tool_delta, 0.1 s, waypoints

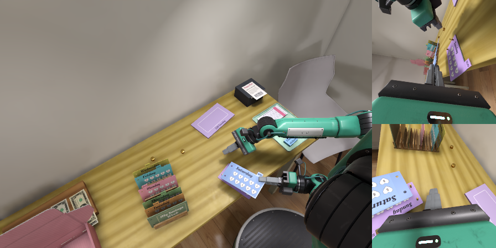R 121 909 528, -76 64 -14, -40 -29 87, 0. L 249 902 387, -98 9 19, 9 100 2, 1. Base. Camera 983, -5 80 60, 100 6 0

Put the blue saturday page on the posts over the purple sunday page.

L503513492500503504499 B500500500
